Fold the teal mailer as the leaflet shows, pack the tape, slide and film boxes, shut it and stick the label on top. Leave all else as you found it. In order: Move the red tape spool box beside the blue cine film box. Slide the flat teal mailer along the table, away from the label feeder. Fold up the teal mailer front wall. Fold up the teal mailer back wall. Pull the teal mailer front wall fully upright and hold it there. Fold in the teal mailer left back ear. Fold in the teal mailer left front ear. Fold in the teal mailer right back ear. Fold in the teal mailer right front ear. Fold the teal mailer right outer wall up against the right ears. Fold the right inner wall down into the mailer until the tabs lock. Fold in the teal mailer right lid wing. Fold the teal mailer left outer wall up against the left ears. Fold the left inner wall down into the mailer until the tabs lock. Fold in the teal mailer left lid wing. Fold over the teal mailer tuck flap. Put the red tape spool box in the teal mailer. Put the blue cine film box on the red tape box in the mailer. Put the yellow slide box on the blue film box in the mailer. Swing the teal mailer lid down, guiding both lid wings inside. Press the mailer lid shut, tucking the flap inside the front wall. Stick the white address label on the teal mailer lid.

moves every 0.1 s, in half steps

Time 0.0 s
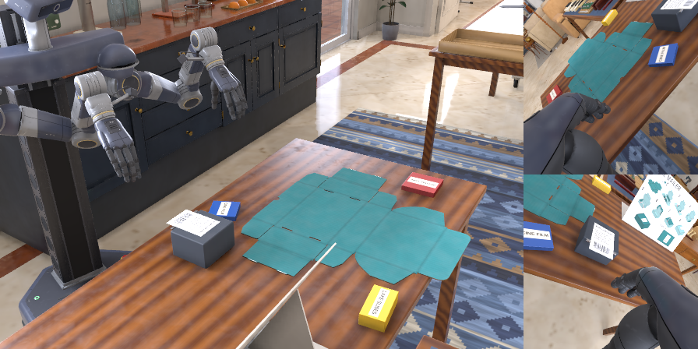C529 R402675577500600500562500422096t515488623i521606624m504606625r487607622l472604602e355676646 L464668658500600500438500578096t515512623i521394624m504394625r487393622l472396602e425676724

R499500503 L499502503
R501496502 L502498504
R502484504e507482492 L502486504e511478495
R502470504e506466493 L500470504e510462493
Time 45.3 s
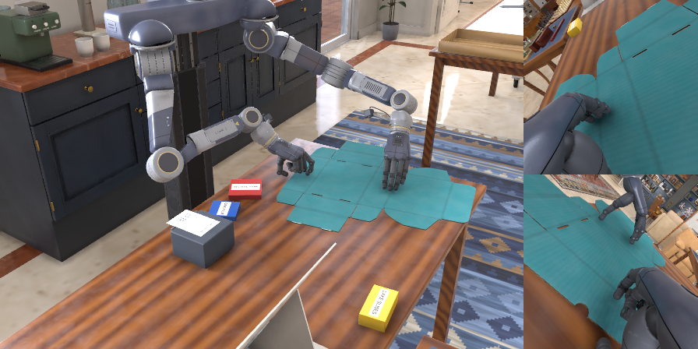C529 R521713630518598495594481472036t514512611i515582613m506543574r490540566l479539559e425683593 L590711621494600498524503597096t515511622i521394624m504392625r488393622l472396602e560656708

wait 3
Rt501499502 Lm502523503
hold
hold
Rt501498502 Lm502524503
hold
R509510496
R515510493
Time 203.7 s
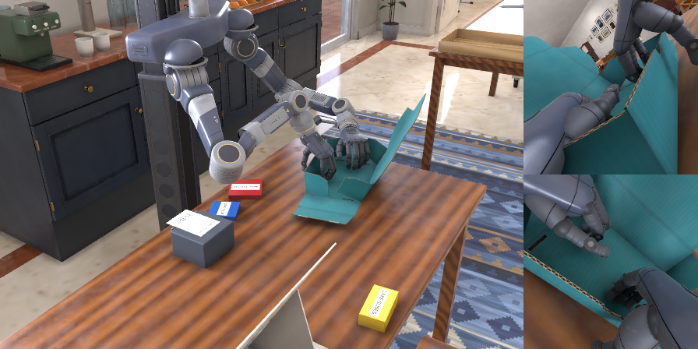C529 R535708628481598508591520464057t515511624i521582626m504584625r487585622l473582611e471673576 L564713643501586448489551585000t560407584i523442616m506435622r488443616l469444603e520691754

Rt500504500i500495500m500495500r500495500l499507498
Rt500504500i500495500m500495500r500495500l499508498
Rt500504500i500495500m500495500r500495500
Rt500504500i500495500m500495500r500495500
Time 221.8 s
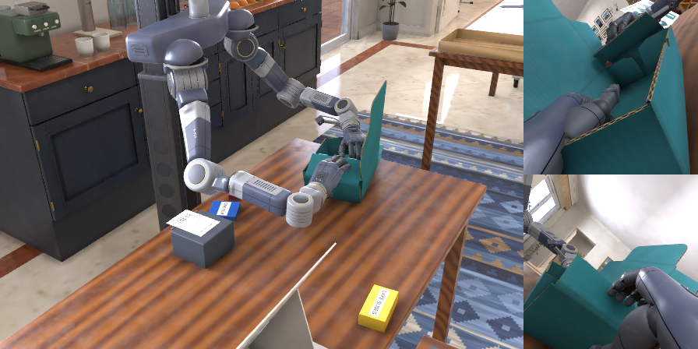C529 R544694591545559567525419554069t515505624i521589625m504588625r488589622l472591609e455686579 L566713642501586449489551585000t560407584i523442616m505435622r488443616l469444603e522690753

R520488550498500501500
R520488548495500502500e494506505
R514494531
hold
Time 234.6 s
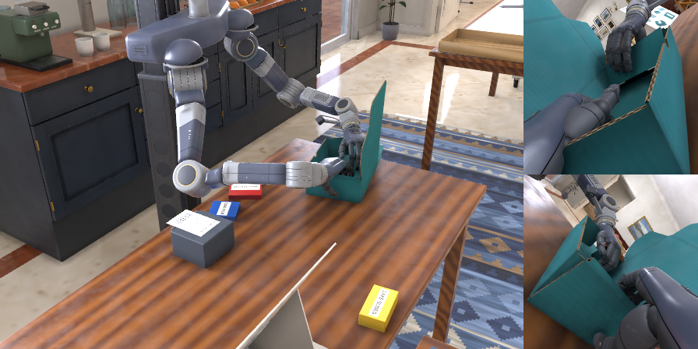C529 R549704598545585528535454582043t515520624i521578625m504578625r487580622l473577610e447686578 L566713642501586449490550586000t560407584i523442616m505435622r488443617l469444603e522690753

R505468496504490518500i500492499m500496500r500498500l500496500e532454464
R503480501503494512500t500508499m500496500l500496500
R502496504502498505500t500504500i500497500m500497500r500499500l500496500
Rt500502500i500499500
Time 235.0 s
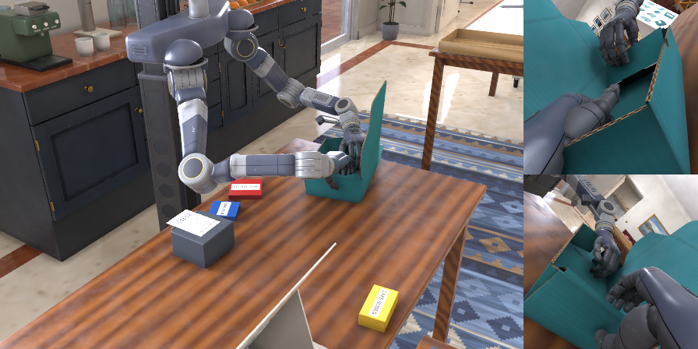C529 R549699597536588531536457583035t515523624i521573625m504573625r487578622l473572610e452680574 L566713642501586449490550586000t560407584i523442616m505435622r488443616l469444603e523690753

Rt501501500
Rt501501500r500499500
Rt501500499i500501500
R502504499m500501500
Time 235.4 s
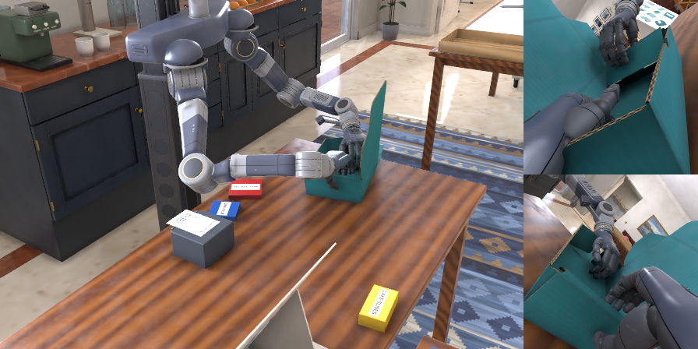C529 R549699598536588531536456582037t515521624i521574625m504572625r487577622l473571610e452680574 L566713642501586449490550586000t560407584i523442616m505435622r488443616l469444603e523690753

hold
Rt500500501
hold
Rt500501500
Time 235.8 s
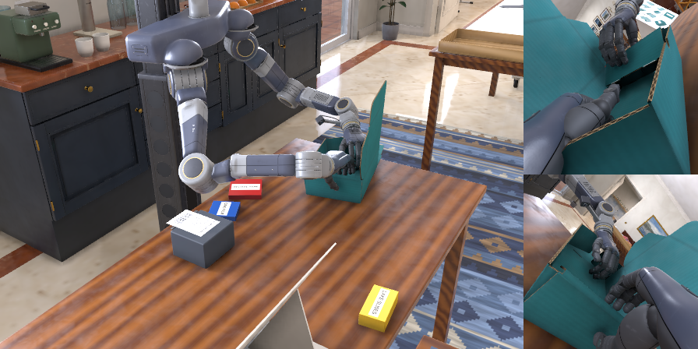C529 R549699598536588531536456582039t515520625i521575625m504573625r487577622l473571610e452680574 L566713642501586449490550586000t560407584i523442616m505435622r488443616l469444603e523690753

R502506499504500498500t500501499
R502506499507500497500t500500499i500501500m500501500r500501500l500501500
R500504500508500499500t500498500i500503500m500503500r500503500l500503500
R500504500508500499500t500496500i500504500m500504500r500504500l500504500
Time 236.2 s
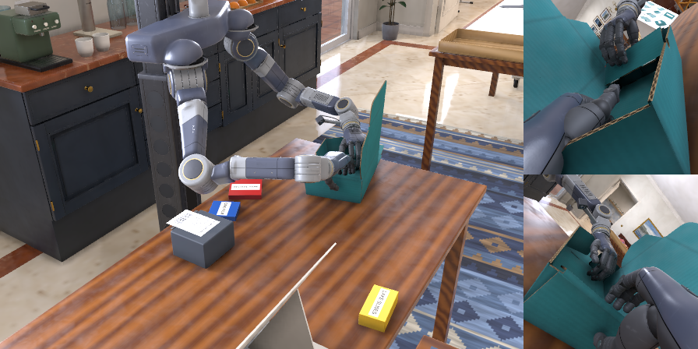C529 R549699598537586535535452580041t515519624i521576625m504575625r487578622l473572610e452681575 L566713642501586449490550586000t560407584i523442616m505435622r488443616l469444603e523690753

R502504499508500499500t500495500i500505500m500505500r500505500l500506500
R502504499508500499500t500494500i500505500m500505500r500502500l500508500
R502504499508500499500t500496500i500504500l500508500
R500504500508500499500i500503500
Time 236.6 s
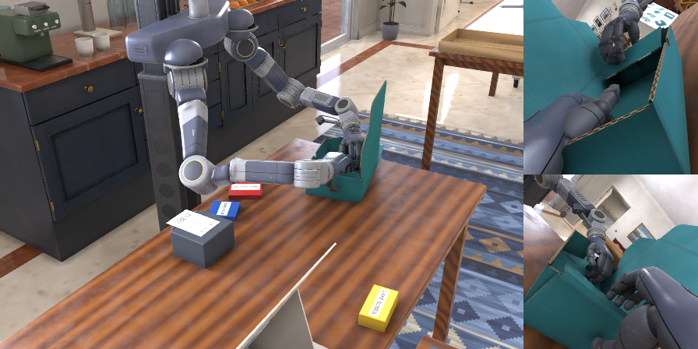C529 R549699598538584540535447578053t515514624i521582625m504580625r487582622l473580610e452683576 L566713642501586449490550586000t560407584i523442616m505435622r488443616l469444603e523690753

hold
R502504499
Ri500499500
Ri500498500
hold
Rm500500501
hold
Ri500498500
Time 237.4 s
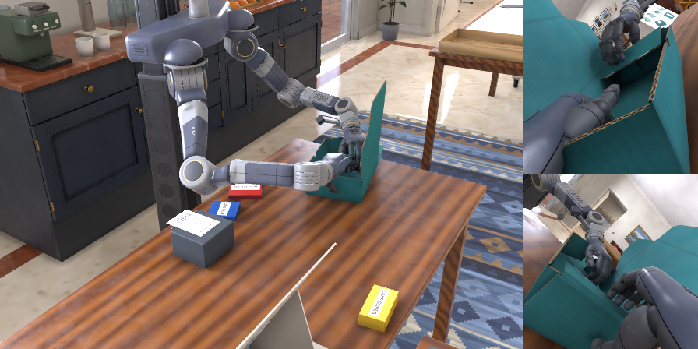C529 R549699598539582542534445576055t515512624i521583625m504582626r487582622l473583610e452683576 L566713642501586449490550586000t560407584i523442616m505435622r488443616l469444603e523690753

hold
Ri500498501
Ri500498501
Rm500499499
R503506501i500498500
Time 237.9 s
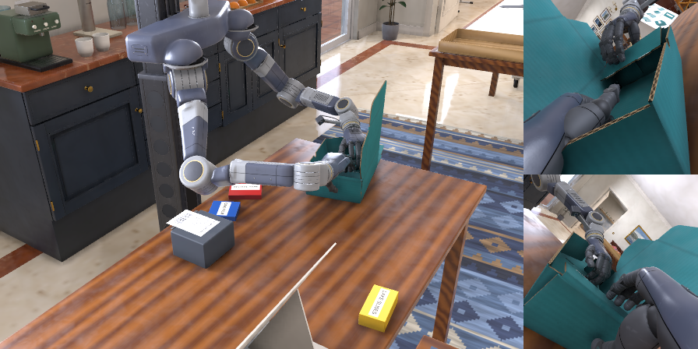C529 R549699598539582542534445576055t515512624i521583626m504581625r487582622l473583610e452683576 L566713642501586449490550586000t560407584i523442616m505435622r488443616l469444603e523690753

hold
Ri499498499 L496534500506502508500
R502504499m500501500 L497526499503502507500
L499518498500502504500
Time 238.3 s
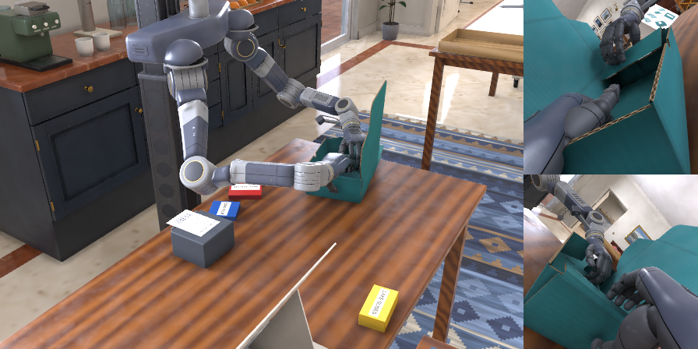C529 R549699598538582542534445576054t515512624i521582625m504581625r487582622l473583610e452683576 L566713642500586449489551585000t560407584i523442616m505435623r488444617l469444603e522690753

Ri500498500 L499512498
L499508498499502503500e504494498
L501508497497504499500
L501508497495506498500
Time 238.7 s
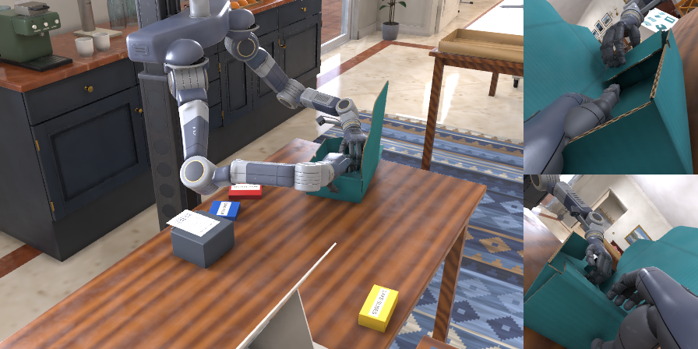C529 R549699598538582542534445576055t515512624i521582625m504582625r487582622l473583610e452683576 L567713641501585447491553584000t560407584i523442616m505439623r488444617l469444603e522690753

L501508497497506497500
L501508497497506497500
L501508497496506495500
L503508497498506495500
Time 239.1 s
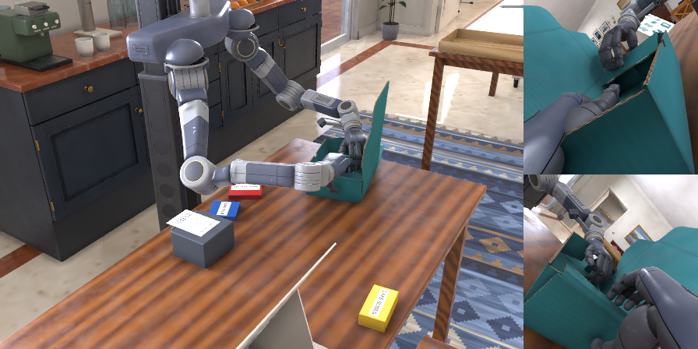C529 R549699598538582542535445576054t515512624i521581625m504582625r487582622l473583610e452683576 L567713641502583444497556583000t560407584i523442616m505440623r488444617l469444603e521691751

L501508497498506495500
Ri501499500 L502510499499504494500
L502510499499504494500
Rt500500501 L502512499501504493500
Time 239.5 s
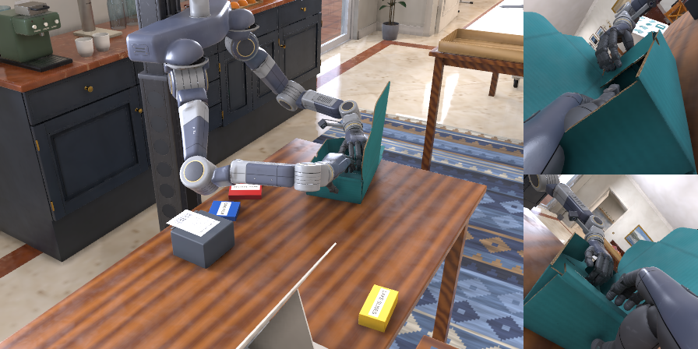C529 R549699597538582542535445576054t515512624i521581625m504582625r487582622l473583610e452683576 L568713640504583444502556583000t560407584i523442616m505439623r488444617l469444603e522691750

Ri500500501 L503514501501504493500
L503518501502504495500
L504522500503502497500
Rt501501500 L504524500
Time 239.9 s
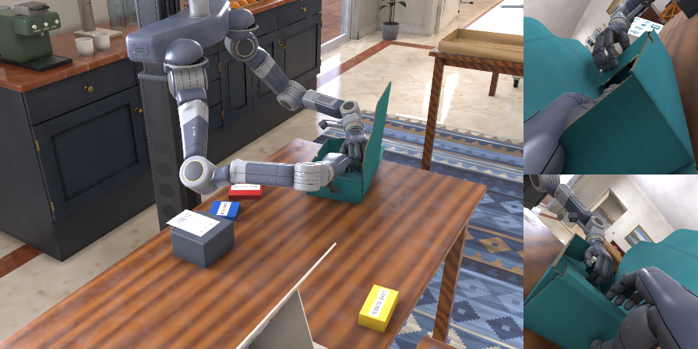C529 R549699598539582542534445576055t515511625i521582626m504582625r487582622l473583610e452683576 L568714640505583444506555583000t560407584i523442616m506438622r488444617l469444603e522691750

Rt501504499i500498499m500499500r500494500l500495499
Rt501508499i500496499m500498500
hold
Rt501507500i500495500m500498500r500498500l500498500
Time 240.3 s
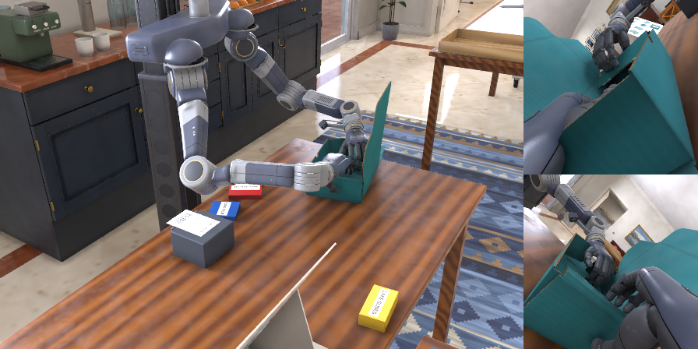C529 R549699597538582542534445576052t515513624i521580625m504580625r487576622l473578609e452683576 L568714640505583444506555583000t560407584i523442616m506438622r488444617l469444603e522691750

Rt501508500m500498500r500498500
Rt500507500
Rt500505500i500498500l500499500
Rt500503500i500499500
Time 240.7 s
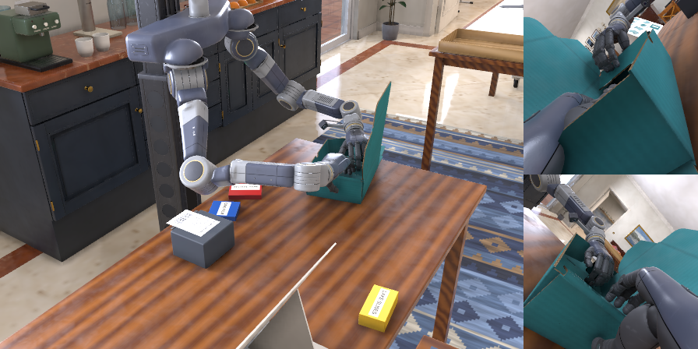C529 R549699597538582542534445576049t515514625i521578626m504578625r487575622l473577609e452683576 L568714640505583444506555583000t560407584i523442616m506438622r488444617l469444603e522691750

R502508499502498499500t501507499i500497499
R504520498507498497500
R505526498505502496500t501508499i500495500m500498500r500498500l500498500
R504524498490504498500
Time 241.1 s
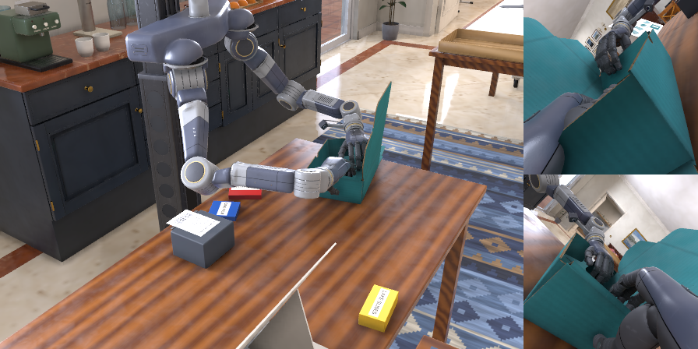C529 R549702597540580544533442575045t515518624i521577625m504578625r487575622l472576609e452684577 L568714640505583444506555583000t560407584i523442616m506438622r488444617l469444603e522691750

R501520502480504500500t500504500
R502518504477504502500t500504500i500495499m500497500r500497499l500498500
R501520502477506502500t500504500l500497500e483496492
R498520501473506499500t500505500i500495500m500497500
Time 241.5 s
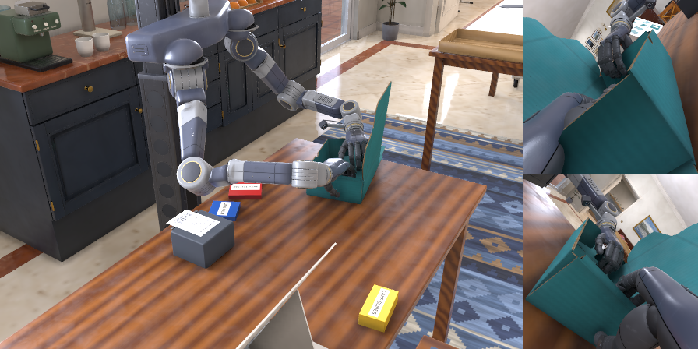C529 R549705597541587527536457583037t515522624i521573625m504574625r487572621l472572609e450684577 L568714640505583444506556583000t560407584i523442616m506437622r488444617l469444603e522691750

R496520502472506497500t501507499i500496500m500497500l500498500
R498520501473506494500t501507499i500495500m500497500r500498500l500498500
R498520501473506493500t501508499i500493499m500496500r500500501l500497500
R496520502470506492500t501508499i499493499r500499500l500497500
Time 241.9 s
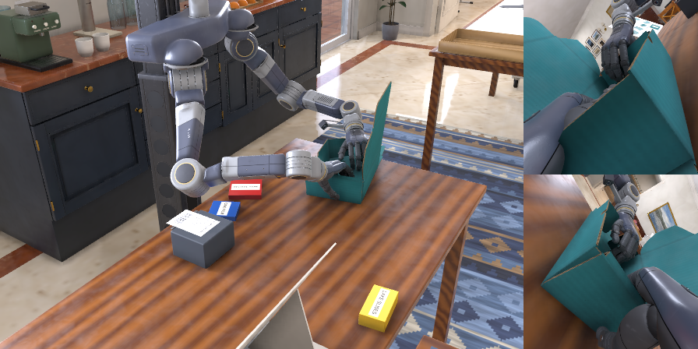C529 R549709596546588507538473588026t515528623i521568625m504570625r487571622l472570609e445685577 L568714640505583444506556583000t560407584i523442616m506437622r488444617l469444603e522691750

R496516502470506492500t501508498i499492498m500496499r500499500l500497500
R496510502472504491500t501509498i500493498m500496499r500498500l500497500e478500501
R496506500471502489500t501509498i500493499m500496499l500497500e476500500
R495506498467502486500t501509498i500494499m500497500r500498500
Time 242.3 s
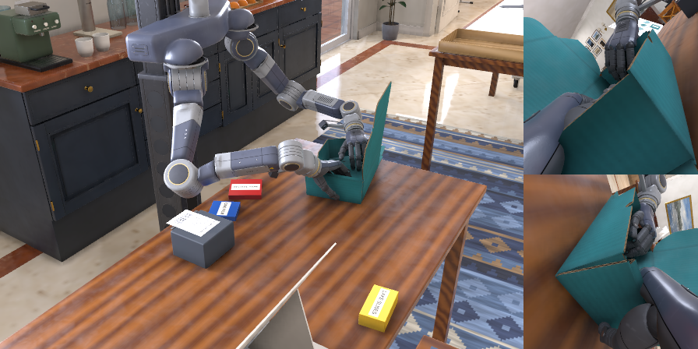C529 R548710595553584486540490591015t515534622i521563624m504565624r487569621l472566609e440686578 L568714640505583444506556583000t560407584i523442616m506437622r488444617l469444603e522691750

R495506498472502486500t501509498i500493499m500497500r500498500l500498500
R497506497483500492500t501510497i500492498m500497499r500498500l500497500
Rt501510497i500491498m500496499r500498500
Rt501512496i499490497m500496499r500498499l501497500
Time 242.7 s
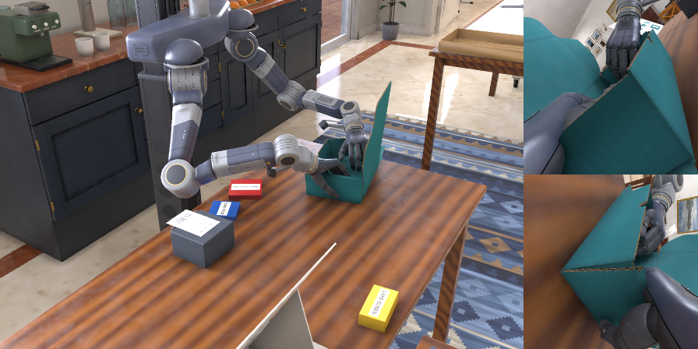C529 R548709595556580477540498591009t515537622i521560624m504561623r487566621l472563609e438687579 L568714640505583444506556583000t560407584i523442616m506437622r488444617l469444603e522691750

Rt501513496i499490497m500496500r500497499
Rt501514495i499490497m500496499l500498500
Rt501516494i500490497m500496499l500498500
Rt501517493i500489496m500495498l500498500
